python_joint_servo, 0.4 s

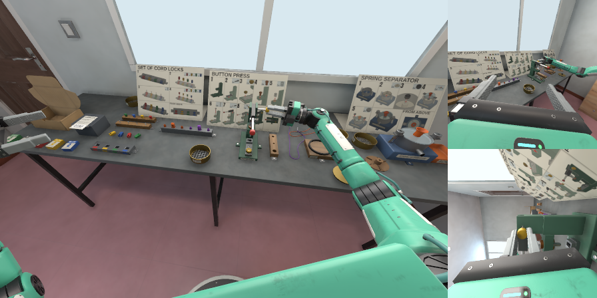R joints 41 42 -22 66 -46 63 -1, 752 -349 185, 47 88 3, 17 -6 -98, 20. L joints 28 32 27 103 103 -89 138, 568 394 329, 49 -87 -7, -87 -49 -7, 110. Torso joints 573. Camera 135 -15 587, 70 -13 -70, -19 -98 0
right.servo_j([0.720, 0.734, -0.388, 1.151, -0.808, 1.096, -0.020])
right.gripper.move(0.020)
left.servo_j([0.485, 0.564, 0.467, 1.805, 1.795, -1.560, 2.409])
left.gripper.move(0.110)
torso.move(0.573)

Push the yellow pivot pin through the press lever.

right.servo_j([0.726, 0.722, -0.397, 1.155, -0.816, 1.082, -0.016])
right.gripper.move(0.000)
